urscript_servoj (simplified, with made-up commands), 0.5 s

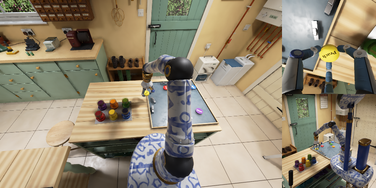R joints 5 39 16 92 -14 50 -66, 568 57 97, 2 0 -100, 14 99 0, 50, tips 0 -32 146, 29 17 146, -29 17 146. Torso joints 582. Base. Head -4 50. Camera 17 145 742, 64 -5 -77, -8 -100 0
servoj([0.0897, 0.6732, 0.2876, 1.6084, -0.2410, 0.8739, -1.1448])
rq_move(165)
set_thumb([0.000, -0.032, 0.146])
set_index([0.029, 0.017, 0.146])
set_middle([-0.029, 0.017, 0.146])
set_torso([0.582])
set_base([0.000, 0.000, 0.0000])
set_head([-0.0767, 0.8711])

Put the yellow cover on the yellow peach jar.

servoj([-0.0681, 0.5509, 0.3857, 1.7379, -0.2684, 0.8890, -1.1247])
rq_move(191)
set_thumb([0.000, -0.023, 0.143])
set_index([0.017, 0.010, 0.142])
set_middle([-0.016, 0.009, 0.142])
set_base([0.000, 0.000, 0.0004])
